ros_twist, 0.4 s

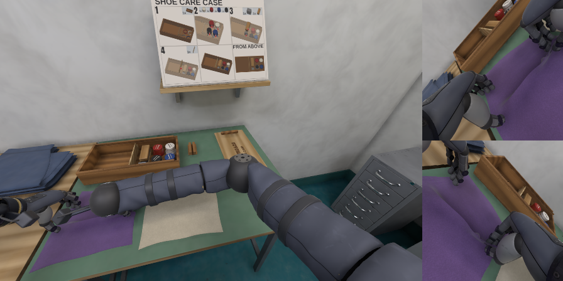R 479 203 814, 0 0 -100, 97 24 0, 0, tips 14 30 124, 19 45 124, 5 46 124, -12 47 122, -28 49 109. L 482 380 828, 1 0 -100, -96 29 0, 59, tips 15 -10 125, 21 -84 126, 4 -84 126, -12 -85 122, -27 -87 109. Base. Head -11 37. Camera 134 -18 1324, 79 -16 -60, -20 -98 0

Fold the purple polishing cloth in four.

right_twist: {linear: {x: 0.000, y: 0.000, z: 0.000}, angular: {x: 0.00, y: 0.00, z: 0.00}}
right_gripper: {position: 0.000}
right_thumb: {thumb_x: 0.000, thumb_y: 0.000, thumb_z: 0.000}
right_index: {index_x: 0.000, index_y: 0.000, index_z: 0.000}
right_middle: {middle_x: 0.000, middle_y: 0.000, middle_z: 0.000}
right_ring: {ring_x: 0.000, ring_y: 0.000, ring_z: 0.000}
right_little: {little_x: 0.000, little_y: 0.000, little_z: 0.000}
left_twist: {linear: {x: -0.001, y: -0.001, z: -0.020}, angular: {x: 0.00, y: 0.00, z: 0.00}}
left_gripper: {position: 0.060}
left_thumb: {thumb_x: 0.000, thumb_y: 0.000, thumb_z: 0.000}
left_index: {index_x: 0.000, index_y: 0.000, index_z: 0.000}
left_middle: {middle_x: 0.000, middle_y: 0.000, middle_z: 0.000}
left_ring: {ring_x: 0.000, ring_y: 0.000, ring_z: 0.000}
left_little: {little_x: 0.000, little_y: 0.000, little_z: 0.000}
cmd_vel: {linear: {x: 0.000, y: 0.000}, angular: {z: 0.000}}
head: {pan: 0.00, tilt: 0.00}
